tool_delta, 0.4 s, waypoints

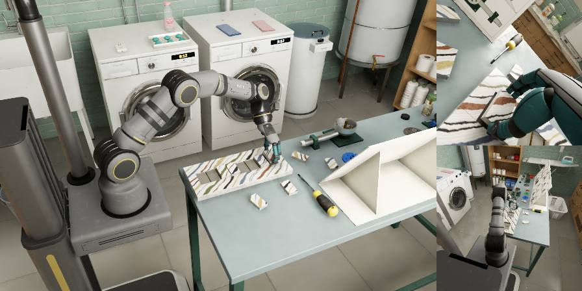R 179 777 964, 0 100 1, 37 1 -93, 52, tips 13 7 105, 18 71 105, 4 72 106. Base. Camera 823, 0 61 79, 100 1 0

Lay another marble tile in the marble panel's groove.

R499500510503503499485t499511499i500492500m500495499
